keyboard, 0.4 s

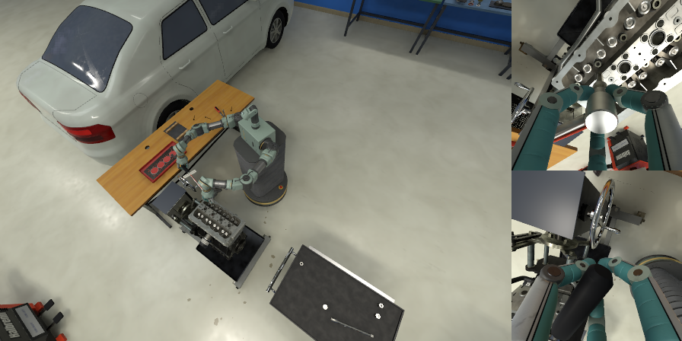R -745 1516 918, -19 97 -16, 73 25 63, 4, tips 0 -10 146, 9 5 147, -9 5 147. L -477 1490 607, -10 98 -15, 63 -5 -78, 15, tips 0 21 146, 12 -5 145, -12 -5 145. Base. Camera 2515, -7 87 49, 100 9 0

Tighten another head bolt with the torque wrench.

R> a3 f34 s6 x4 L> a4 f34 s5 z11
